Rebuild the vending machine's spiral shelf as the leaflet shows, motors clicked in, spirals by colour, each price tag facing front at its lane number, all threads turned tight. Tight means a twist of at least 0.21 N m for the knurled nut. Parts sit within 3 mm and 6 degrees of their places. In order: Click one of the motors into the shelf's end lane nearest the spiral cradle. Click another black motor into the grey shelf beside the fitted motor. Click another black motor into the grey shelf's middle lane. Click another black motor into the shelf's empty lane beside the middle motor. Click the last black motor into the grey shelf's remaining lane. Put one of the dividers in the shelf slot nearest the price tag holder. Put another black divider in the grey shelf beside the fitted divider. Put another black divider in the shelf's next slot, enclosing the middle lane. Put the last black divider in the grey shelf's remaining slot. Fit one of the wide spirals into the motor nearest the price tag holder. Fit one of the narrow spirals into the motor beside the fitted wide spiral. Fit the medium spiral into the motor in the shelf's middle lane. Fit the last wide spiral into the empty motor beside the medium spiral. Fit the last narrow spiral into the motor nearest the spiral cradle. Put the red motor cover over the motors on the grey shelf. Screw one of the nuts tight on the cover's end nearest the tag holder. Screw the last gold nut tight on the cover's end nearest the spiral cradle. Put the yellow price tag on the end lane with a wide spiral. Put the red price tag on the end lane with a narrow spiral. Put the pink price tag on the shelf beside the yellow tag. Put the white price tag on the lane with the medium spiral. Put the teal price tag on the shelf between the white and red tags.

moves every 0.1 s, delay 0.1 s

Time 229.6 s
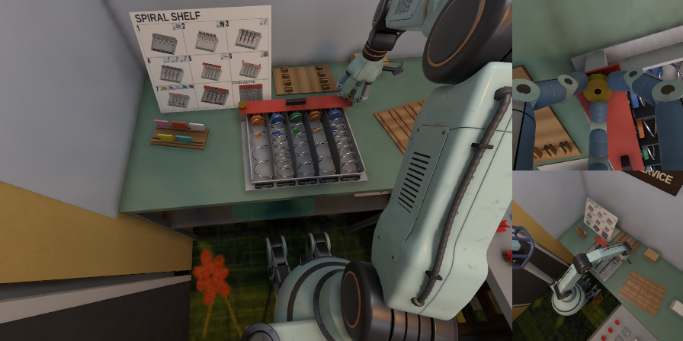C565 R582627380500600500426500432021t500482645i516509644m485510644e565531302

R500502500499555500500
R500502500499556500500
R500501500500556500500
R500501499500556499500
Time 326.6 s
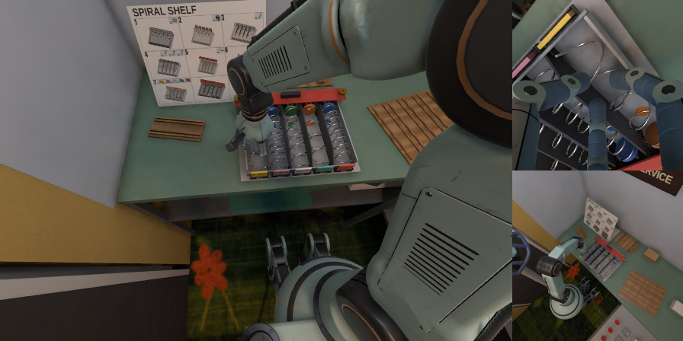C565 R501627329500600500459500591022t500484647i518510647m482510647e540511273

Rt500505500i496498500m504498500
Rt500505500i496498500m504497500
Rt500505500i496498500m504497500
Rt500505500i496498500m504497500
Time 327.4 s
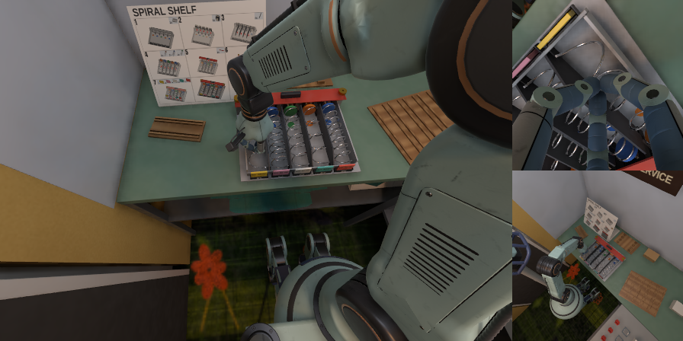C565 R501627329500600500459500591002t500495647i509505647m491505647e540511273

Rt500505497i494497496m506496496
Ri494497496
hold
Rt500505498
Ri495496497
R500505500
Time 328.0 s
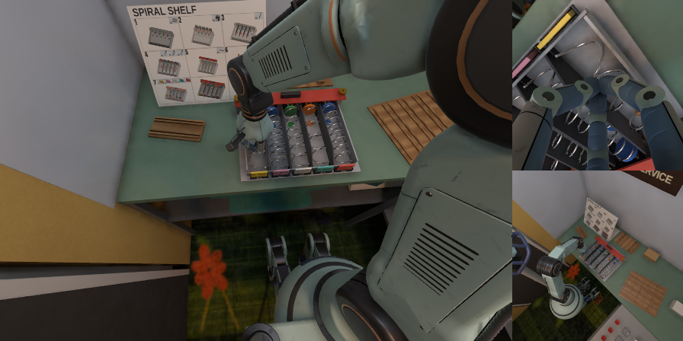C565 R501627329500600500459500591000t500495647i507505647m493505647e540511273

R501510500500501501500i495497497
R501511499m505497497
R501508499t500504497
R502505500
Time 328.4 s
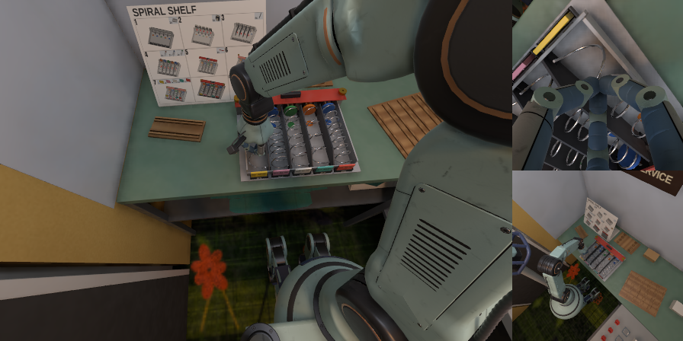C565 R501631329499600500460500591000t500495647i507505647m493505647e540512275

R502503501
R503502501t500507497i491495495m509495495
R503501502t500511494i485491490m515491490
R502499502t500513492i484490488m517490488
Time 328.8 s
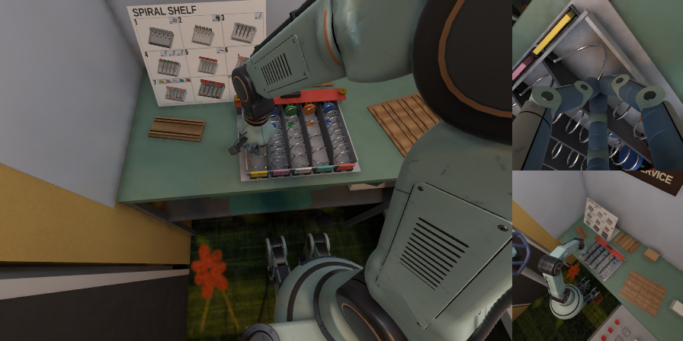C565 R502631329499600500460500592000t500495646i507505647m493505647e540512275

R501498501t500511493i486491490m514491490
R500493500t500504498i494497497m506497497
R500488500t500502499i497499499m503498499
R500490500i497499498m503499498
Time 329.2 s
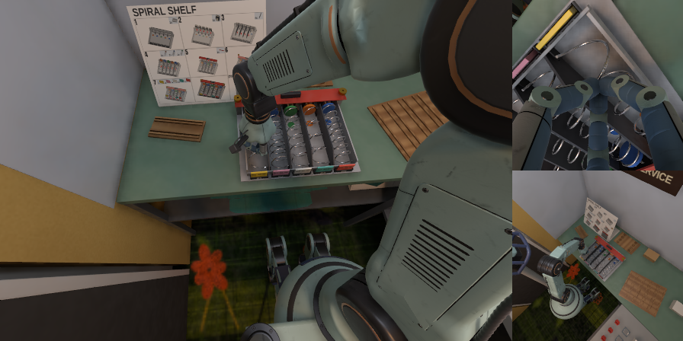C565 R503628329499600500460500591000t500495646i507505647m493505647e541511273

R500496500t500502498
hold
hold
R498506499
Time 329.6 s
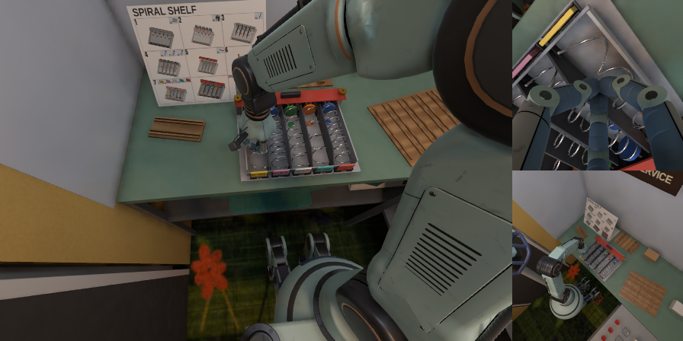C565 R503627329499600500460500591000t500494646i507506646m493506646e541511273

R497511498501499499500
R498511498
R499507499
R501504500
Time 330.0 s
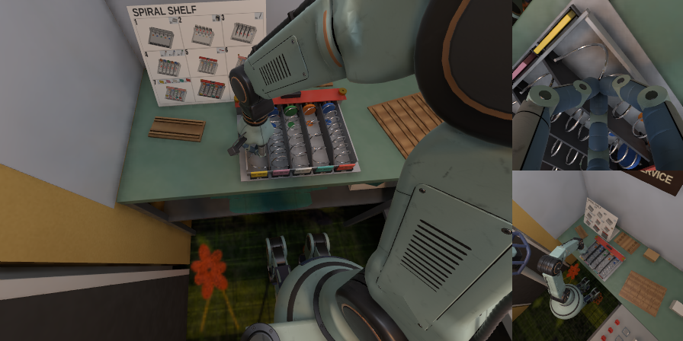C565 R502631328500600501459499591000t500494646i507506646m493506646e540512274

R502502501
R502501501i496498498m504498498
R502500501t500507497i491494495m509494495
R502498501t500512494i485490490m515491490
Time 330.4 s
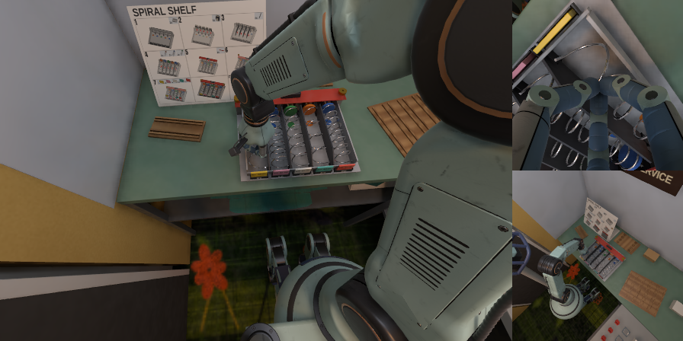C565 R502631329500600501459499591000t500494645i507506646m493505646e540512275

R501496501t500513493i484490489m516490489
R500491501t500513493
R499487500
R500491500i484490490m516490490
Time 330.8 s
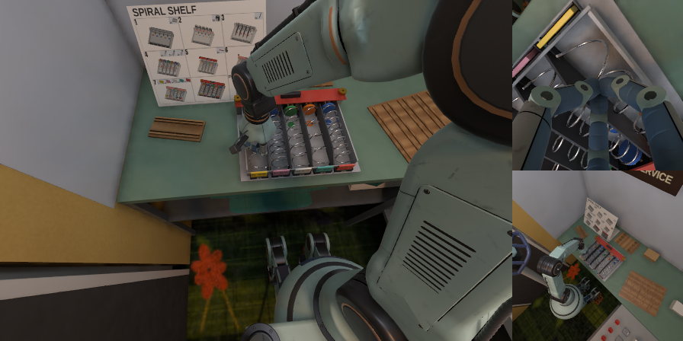C565 R503629329500600501459499591000t500496646i506505646m494505646e540511273

Rt500513493i484489489m516489489
R500500500
Rm516489489
R501498500t500510495i488492493m512492493
R511490501t500503499i496497498m503497498
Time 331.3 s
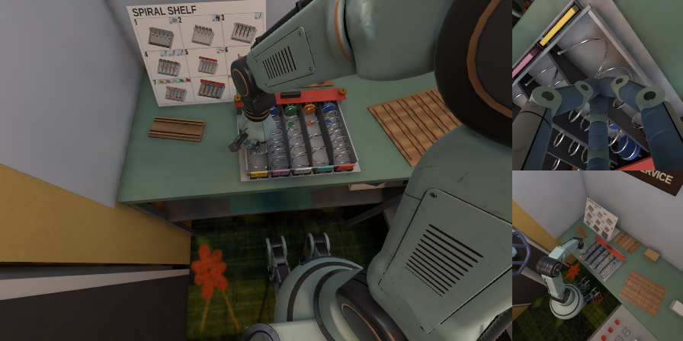C565 R503627329500600501459499591000t500495646i506505646m494505646e541510272

R523482502i497497498
R540483503t500503498m504498498
R553489504
R559495505
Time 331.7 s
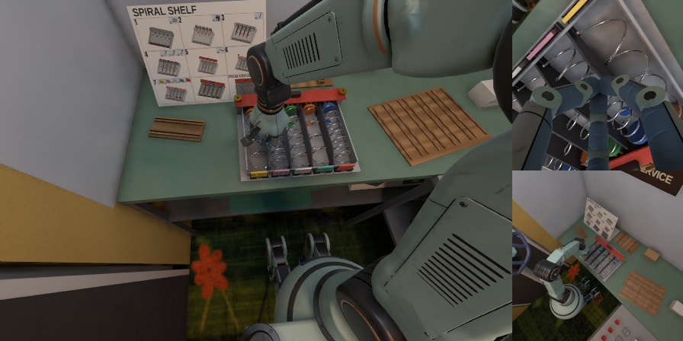C565 R513621330500600501459499591000t500494647i507505647m493505647e546508267

R562499505
R561504504499500499500
R557509504
R543516504i496498497
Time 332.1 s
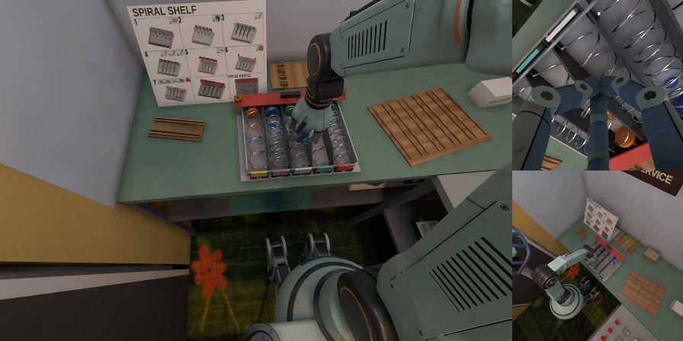C565 R539620332499600501459499591000t500494646i507505647m493505647e552506263

R526519502
R512513501500500499500m504497498
R504505500i496497498
hold
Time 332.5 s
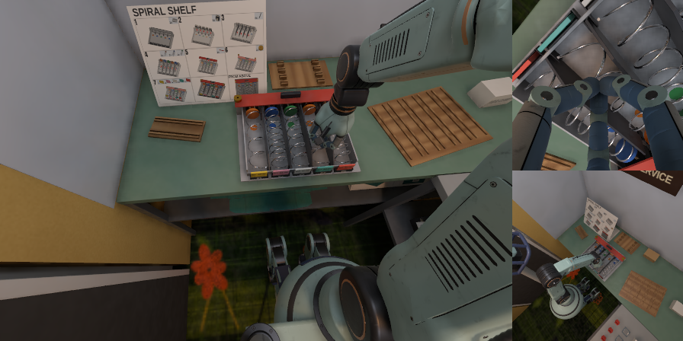C565 R552627333500600500459500591000t500495646i507506646m493505647e553507267

R500500500
R500501500
R501506501
R501511501
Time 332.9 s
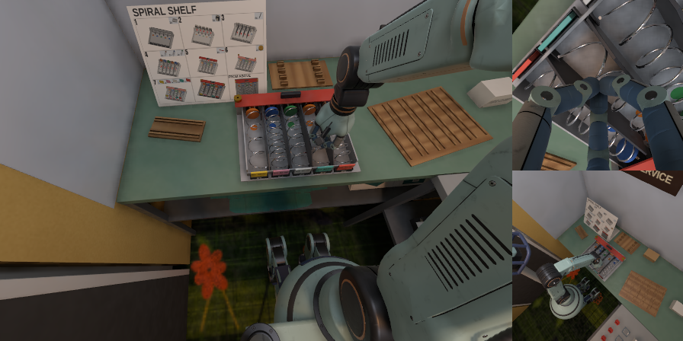C565 R552627333500600500459500591000t500494646i507505647m493505647e553507268

R501511501
R501508501501501500500
R502504501
R502501501500500500500
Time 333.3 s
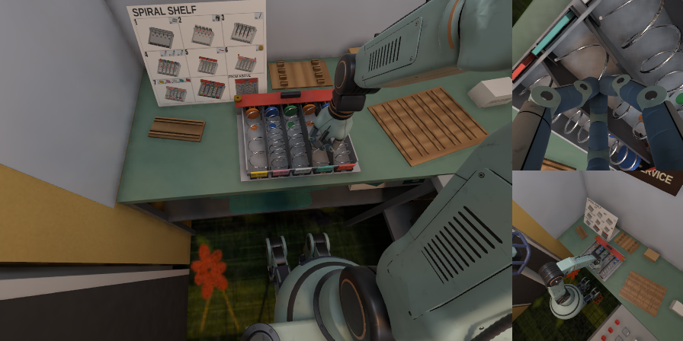C565 R553631334500600501460499591000t500495646i507505647m493505647e553509271

R503500502t500508496i490494494m510494494
R503500502t500513493i484490489m515490489
R502498501i483490489m516490489
R500496501t500513493i484490489m516490489
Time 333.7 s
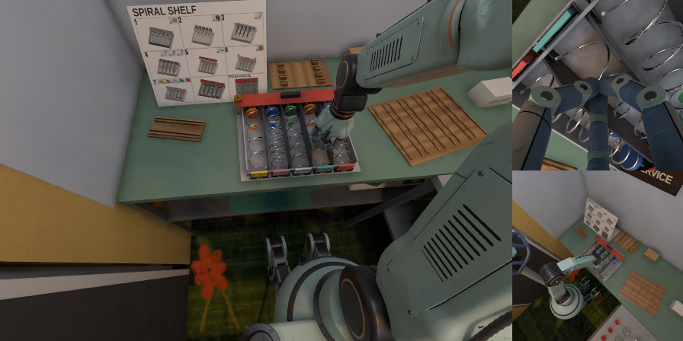C565 R554631334500600500459500591000t500495646i506505646m494505646e554509271

R500491500t500513493
R500488500
R500491499t500514493i484489489m516489489
R500497500
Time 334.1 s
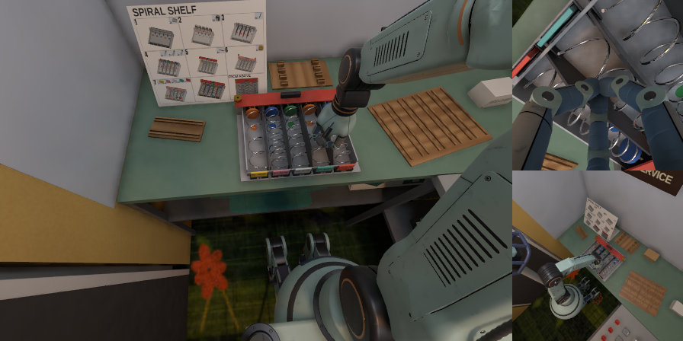C565 R554628334500600501459500591000t500496646i506505646m494505646e554508269

Rt500510494i487491492m513492492
Rt500503498i496496498m504497498
R500501500i497497498m503497498
R499505499t500503498
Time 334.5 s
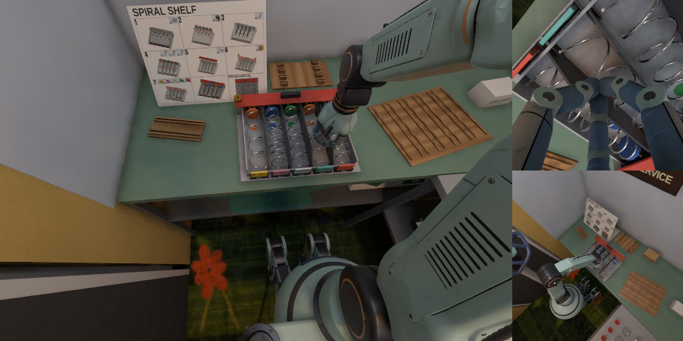C565 R554627334500600500459500591000t500495647i506505647m494505647e554508268

R497510499
R497511499
R498509499
R500505500
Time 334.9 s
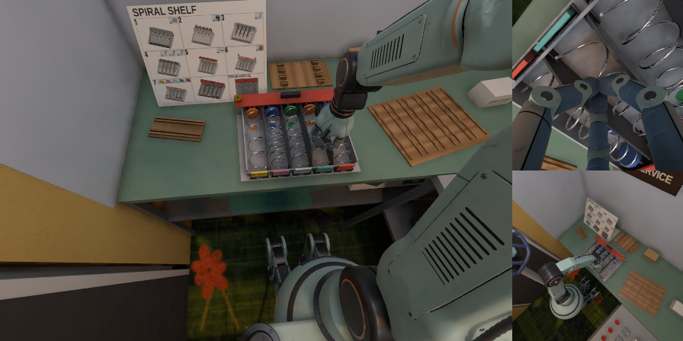C565 R553630334500600500459500591000t500494647i507505647m493505647e554508270

R502502501
R503501502t500507497i493496496m507496496
R502500502t500508497i493495496m507495496
R501498501t500507497i492495496m508495496
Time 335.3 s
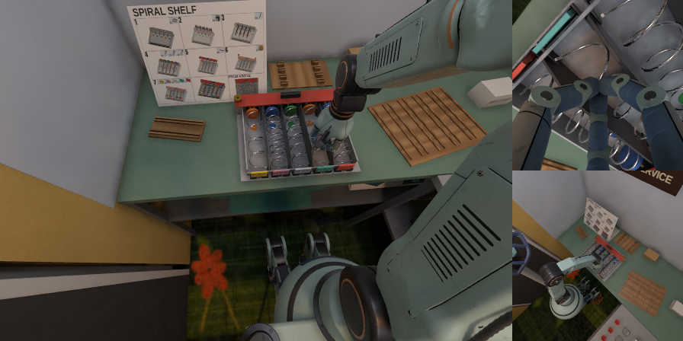C565 R554631334500600500459500591000t500494646i507505647m493505647e554509271

R501496501t500507496i491494495m509494495
R501492501t500508496i490493494m510493494
R500488500t500510495i489492493m511492493
R500491500t500511495i488492492m512492492
